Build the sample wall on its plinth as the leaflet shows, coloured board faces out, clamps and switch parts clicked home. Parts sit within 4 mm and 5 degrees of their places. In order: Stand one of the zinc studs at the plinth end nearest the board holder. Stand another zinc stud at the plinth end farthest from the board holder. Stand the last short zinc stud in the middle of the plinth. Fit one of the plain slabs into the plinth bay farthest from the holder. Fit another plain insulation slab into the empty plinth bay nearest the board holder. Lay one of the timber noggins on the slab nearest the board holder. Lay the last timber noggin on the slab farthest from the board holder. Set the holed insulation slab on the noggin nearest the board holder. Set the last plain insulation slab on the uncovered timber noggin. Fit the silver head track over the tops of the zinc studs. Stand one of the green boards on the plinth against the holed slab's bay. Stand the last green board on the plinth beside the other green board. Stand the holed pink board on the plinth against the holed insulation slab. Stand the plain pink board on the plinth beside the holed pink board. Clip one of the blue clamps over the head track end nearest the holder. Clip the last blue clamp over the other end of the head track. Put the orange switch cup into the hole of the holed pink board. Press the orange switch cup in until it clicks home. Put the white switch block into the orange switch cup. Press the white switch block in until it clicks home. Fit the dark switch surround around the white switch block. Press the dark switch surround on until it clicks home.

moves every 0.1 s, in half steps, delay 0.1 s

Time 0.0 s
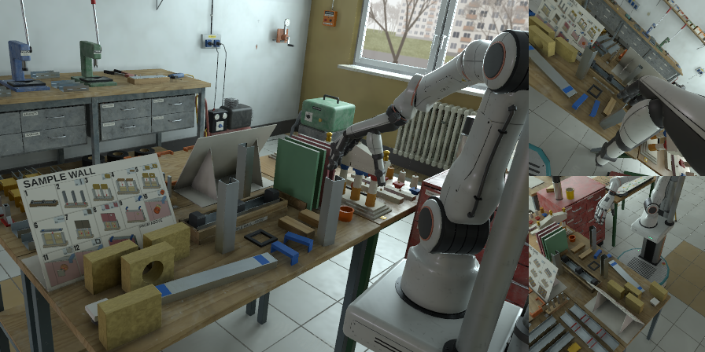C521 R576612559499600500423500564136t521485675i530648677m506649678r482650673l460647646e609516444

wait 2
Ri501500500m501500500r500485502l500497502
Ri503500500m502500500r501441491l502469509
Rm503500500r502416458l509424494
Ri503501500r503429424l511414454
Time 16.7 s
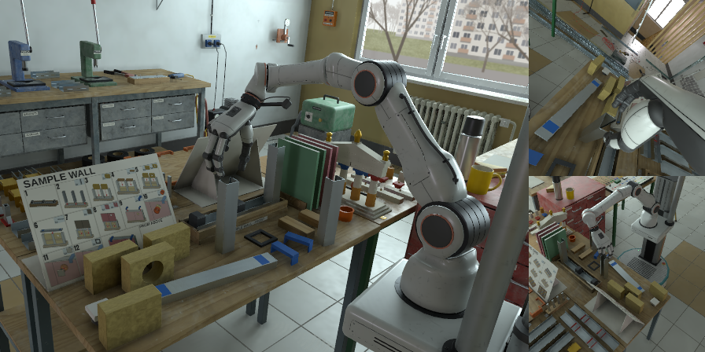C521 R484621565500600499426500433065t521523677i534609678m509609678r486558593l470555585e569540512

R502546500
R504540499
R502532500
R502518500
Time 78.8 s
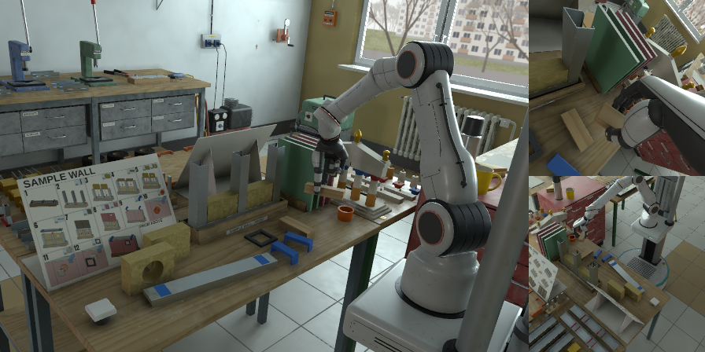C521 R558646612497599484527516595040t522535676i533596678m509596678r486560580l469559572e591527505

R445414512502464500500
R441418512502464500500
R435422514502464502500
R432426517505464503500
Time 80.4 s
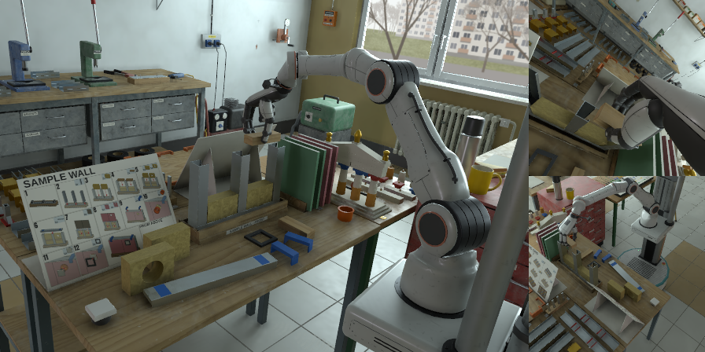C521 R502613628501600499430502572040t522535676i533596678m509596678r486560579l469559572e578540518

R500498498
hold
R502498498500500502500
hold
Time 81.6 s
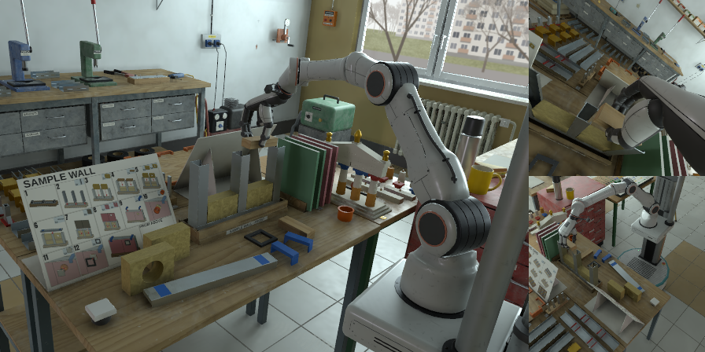C521 R501616629496600497430500571040t521535676i533596678m509596678r486561580l469559572e579541520

R502508500
R507502503
R509500506
R507506503503500497500
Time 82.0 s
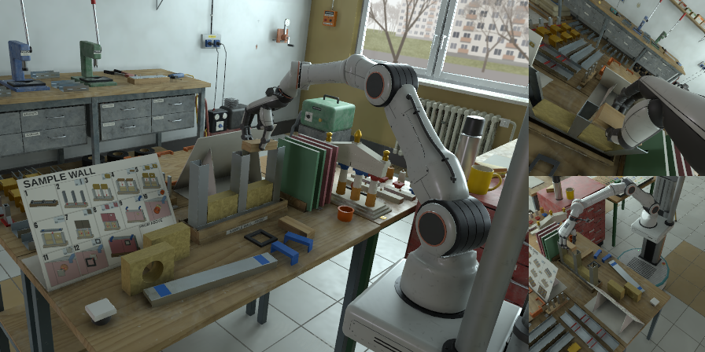C521 R502619629495600496429500571040t521535676i533596678m509596678r486561580l469559572e579542521

R499514496507500494500
R494524491509500492500
R494530489507500492500
R496540493505500495500
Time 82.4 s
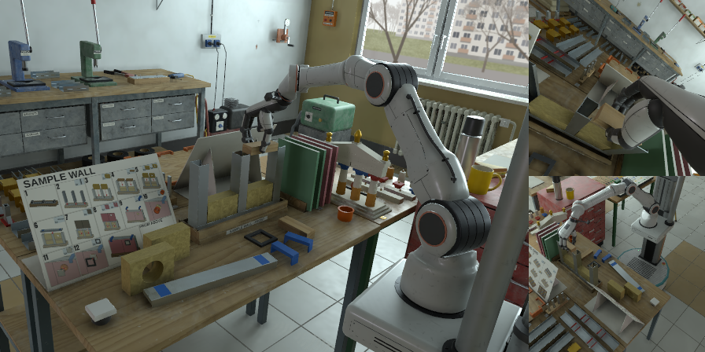C521 R502622630498600499429499571040t521535676i533596678m509596678r486561580l469559572e578542520

R499548496
R499560496
R500568498
R502570498
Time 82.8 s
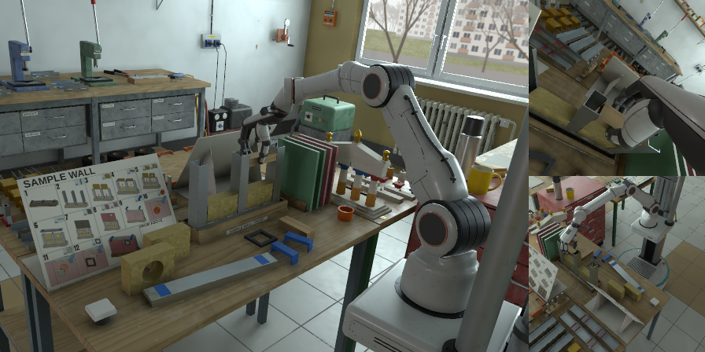C521 R501633629501600501429500571040t521535676i533596678m509596678r486561580l469559572e577543520

R502566498
R502556498
R502546498
R502532498
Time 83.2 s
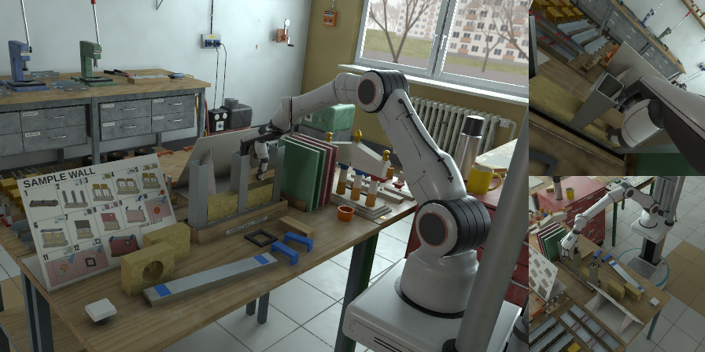C521 R501648629501600501429500571040t521535676i533596678m509596678r486561580l469559572e575547523

R502522498
R502510498
R502502498
hold
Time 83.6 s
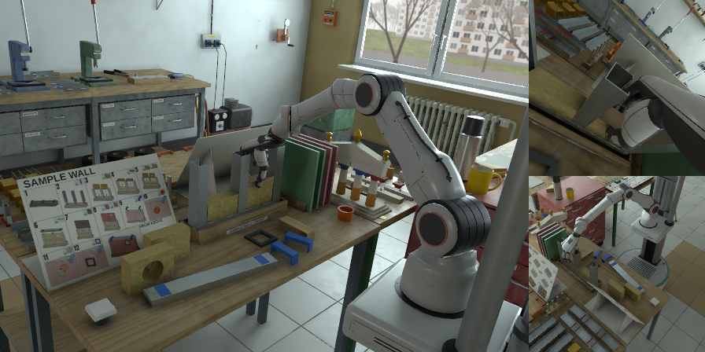C521 R501654629501600501429500571040t521535676i533596678m509596678r486561580l469559572e574549525

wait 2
Rt501516496i499493498m499492497
Rt501500500i500499500m500499500
Rt500499500i500501500m500501500
Rt500499500i500502500m500502500
Rt500499500i500502500m500502500
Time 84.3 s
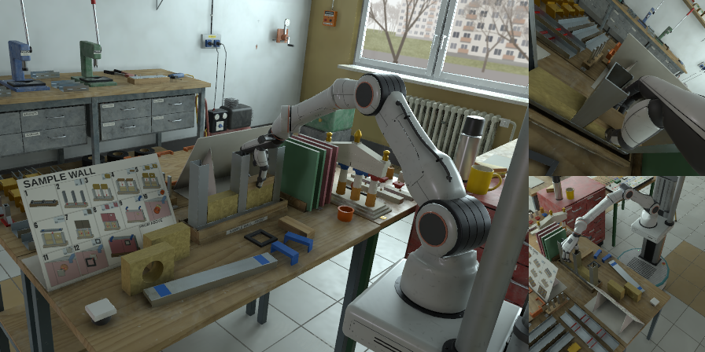C521 R501654629501600502429499571044t521532677i533597678m509597678r486561580l469559572e574549525

Rt500498500i500503500m500502500
Rt500492500i500508500m500510500r500500504l501498505
Ri500509500r500498505l500498504
Rr500497510l501497508
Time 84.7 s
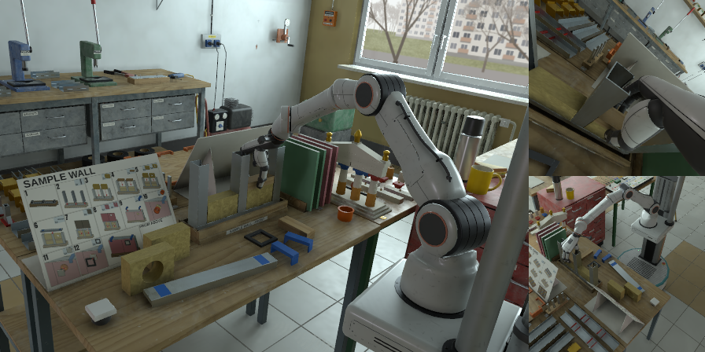C521 R501654629501600501429500571055t521528676i533603678m509604678r486560582l469558574e574549525

Rl501499504
Rr499500505
Rr500500503l500500502
Rr500500503
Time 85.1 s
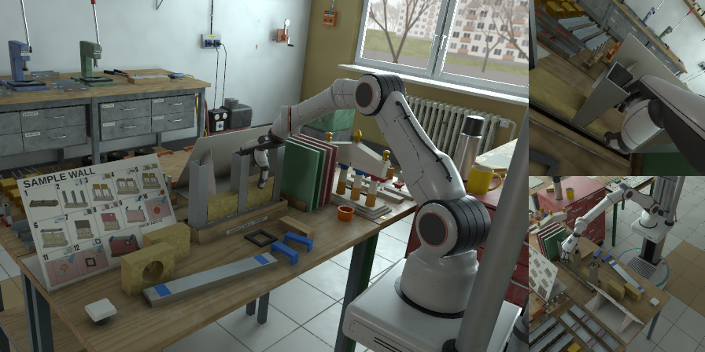C521 R501654629501600501430500571063t521524676i533608678m509608678r486558590l470556580e574549525

Rt500501500l500500502
Rr500499502l501500502
Rl501500503
hold
R500480498
R500448498
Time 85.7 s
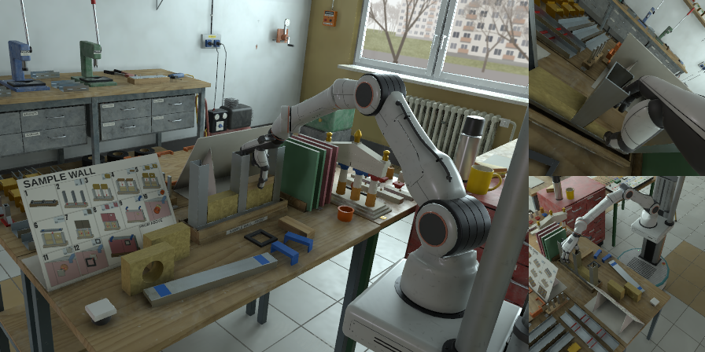C521 R501654629501600501430500571062t521525676i533608678m509608678r486557594l470556584e574549525

R502416500
R502402498
R502396498
R500392500
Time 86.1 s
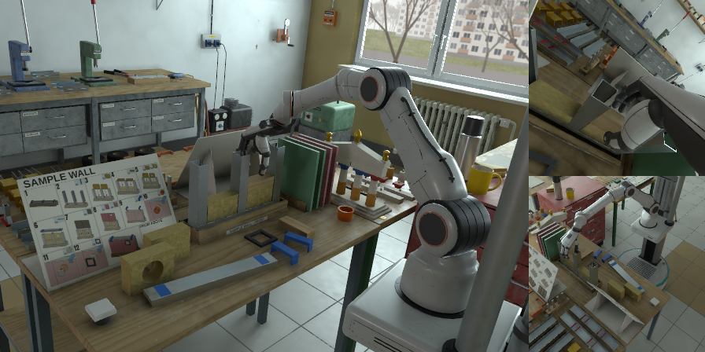C521 R501639629501600502430499571062t521525676i533608678m509608678r486557594l470556584e576544521

R511402494500506498500
R529422482498518498500
R543440470498528498500
R552458466499534496500
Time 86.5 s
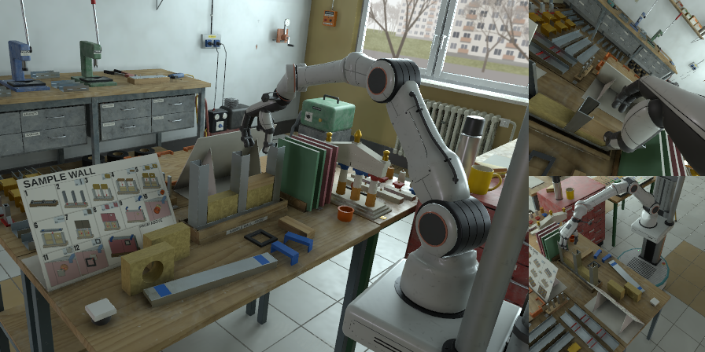C521 R504619627501600501434500575062t521525676i533608678m509608678r486557594l470556584e579538515

R558474467499536496500
R560488473497534495500
R559502481494534493500
R555516488492534493500
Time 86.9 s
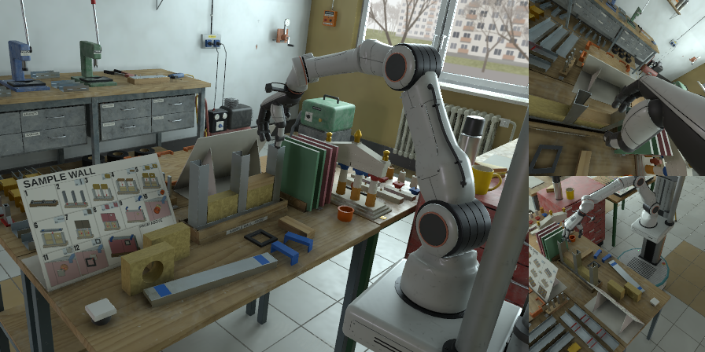C521 R516612621503600500456501590062t521525676i533608678m509608678r486557594l470556584e584529505

R549530490492536493500
R540538485495536495500
R533542483500534498500
R530544479504536499500
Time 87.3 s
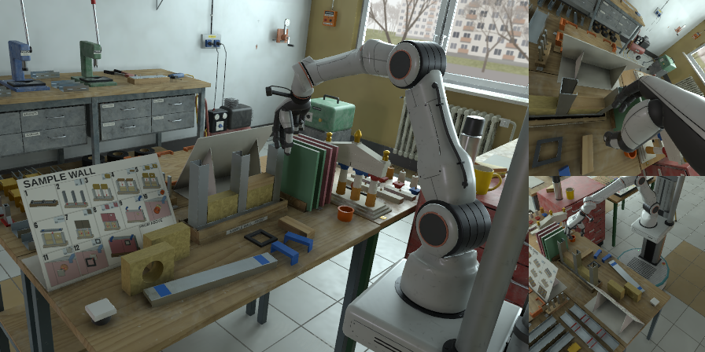C521 R526618618504600494482507598062t521525676i533608678m509608678r486557594l470556584e585527503

R524550479506536501500
R517554476506534501500
R517560476505534503500
R516564480505536503500
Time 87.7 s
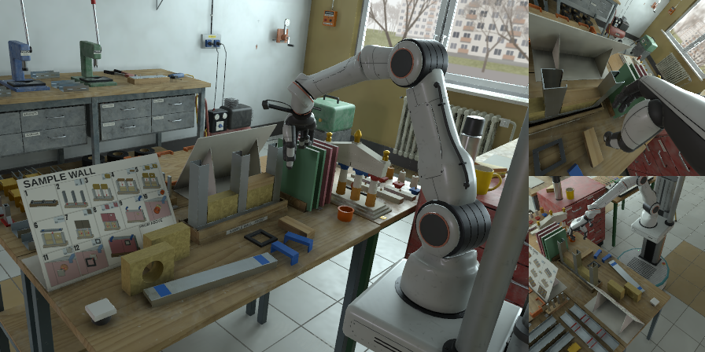C521 R532628614501600496509503600062t521525676i533608678m509608678r486557594l470556584e585526501

R513570483503536503500
R511574485500534502500
R512574489500534500500
R512576491498536500500
